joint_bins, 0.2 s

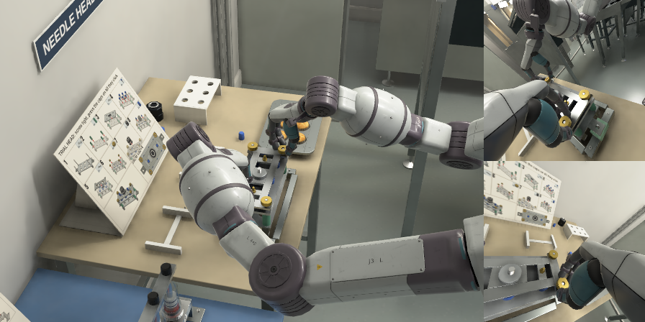R joints 39 31 -24 109 12 -98 51, 704 -274 139, 1 1 -100, 89 -45 0, 20, tips 22 38 153, 34 78 155, 9 77 154. L joints 75 18 -63 65 94 -80 -68, 750 -41 136, 1 0 -100, 28 96 0, 19, tips 22 -38 153, 35 -78 155, 8 -77 154. Torso joints 554. Base. Camera 118 1130 1349, 35 -68 -64, -90 -44 -3

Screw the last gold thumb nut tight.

126 135 129 130 144 143 109 43 129 123 129 129 131 129 128 130 129 126 135 126 142 123 144 155 42 129 134 130 129 124 129 128 125 129 128 128 128 128
